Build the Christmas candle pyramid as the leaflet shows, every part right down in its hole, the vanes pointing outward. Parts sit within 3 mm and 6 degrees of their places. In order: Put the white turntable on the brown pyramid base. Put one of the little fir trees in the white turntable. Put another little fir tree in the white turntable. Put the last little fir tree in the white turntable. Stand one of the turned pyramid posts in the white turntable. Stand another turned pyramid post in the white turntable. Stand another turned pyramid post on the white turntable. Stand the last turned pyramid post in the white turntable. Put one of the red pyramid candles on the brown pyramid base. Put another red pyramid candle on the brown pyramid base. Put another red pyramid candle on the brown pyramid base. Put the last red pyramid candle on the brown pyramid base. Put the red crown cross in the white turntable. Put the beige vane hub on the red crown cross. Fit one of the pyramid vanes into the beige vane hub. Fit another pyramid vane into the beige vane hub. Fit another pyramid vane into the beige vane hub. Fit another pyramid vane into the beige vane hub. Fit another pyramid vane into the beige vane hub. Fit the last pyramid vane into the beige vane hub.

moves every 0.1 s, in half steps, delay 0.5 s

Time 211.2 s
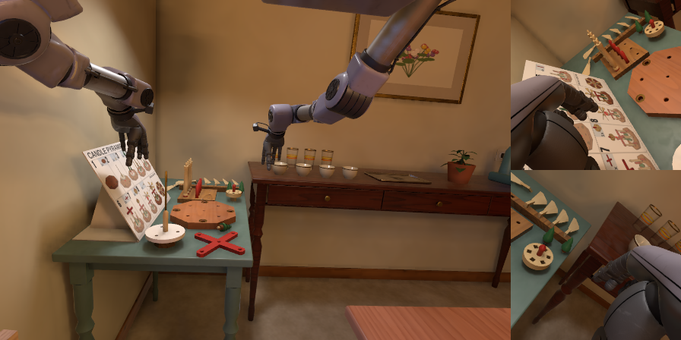C511 R516547522500600500492500600096t515488623i526605624m505606625r484606622l460602603e556483426 L417536449500600500508500400096t515512623i526395624m505394625r484394622l460398603e417474344

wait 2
Rr501490501l500498501
Rr504458494l505476507
Rr505437467l511447495
Rr503451447l512441467
Rr501480455l507464454
Rl501492468
Rr500501493l499502486
Rl500501494
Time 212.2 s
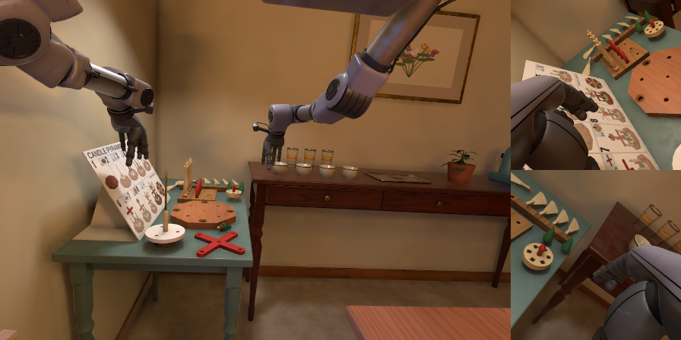C511 R516547522500600500492500600096t515488623i526605624m505606625r488560612l467572609e556483426 L417536449500600500508500400096t515512623i526395624m505394625r484394622l460398603e417474344

Rt500504501i500497501m500496500r500500499 L507488502504498499500
Rt500507501i499493501m500493500 L517468505513494497500
Rt500509501i499490501m500490500 L525448506522490496500
Rt500510500i499490500m500490500 L533436507529488495500
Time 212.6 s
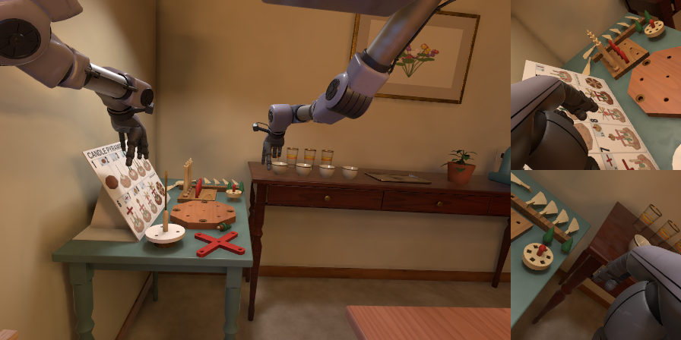C511 R516547522500600500492500600096t515488623i526605624m505606625r489540567l473538563e556483426 L417536449500600500508500400096t515512623i526395624m505394625r484394622l460398603e417474344

Rt500510500i499491500m500490500 L540430509533488494500
Rt500510500i499491500m500490500 L541428511535488496500
Rt500510500i499490500m500489500 L539430510533486497500
Rt500511500i499490500m500489500 L539430510533486497500
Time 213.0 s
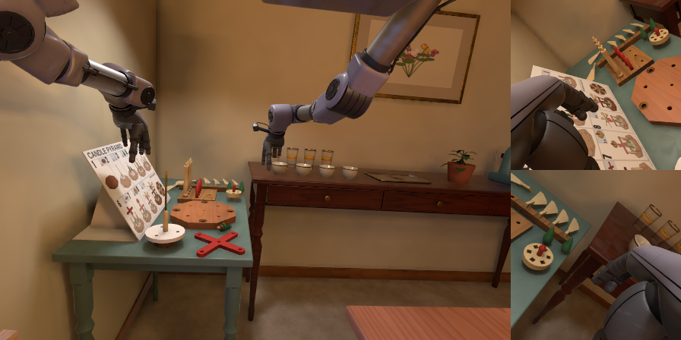C511 R515547522500600500492500600088t515495624i525597626m505599625r489540566l473537560e557483426 L420530450501600509512508401096t515512623i526395624m505394625r484394622l460398603e416471342

Rt500511500i499490500m500489500 L540430509533488497500
Rt500510500i499490500m500489500 L540430509533488500500
Rt500508500i499494500m500495500 L537436512531488501500
Rt500502500i500495500m500496500 L534442511528488501500
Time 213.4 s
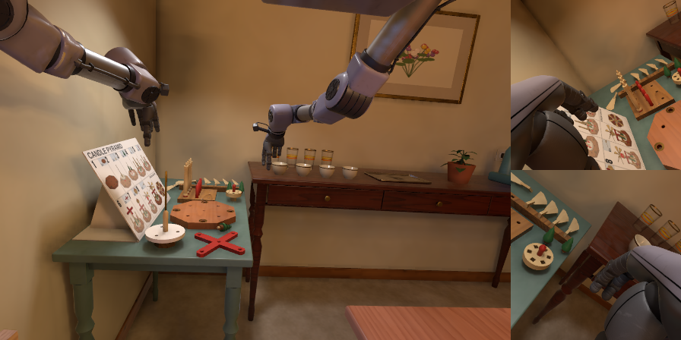C511 R515547522500600500492500600063t515508624i524585626m505585625r489540566l473537560e557483426 L428515453502595532522531407096t515512623i526395624m505394625r484394622l460398603e419470335

Rt500503500 L523458507521492501500
Ri500496499m500497499 L511482504
Rt501511498i500494498m500494498r500500498l500500498 L501496502
Rt499500500i500501500m500500501r500500501l500500499
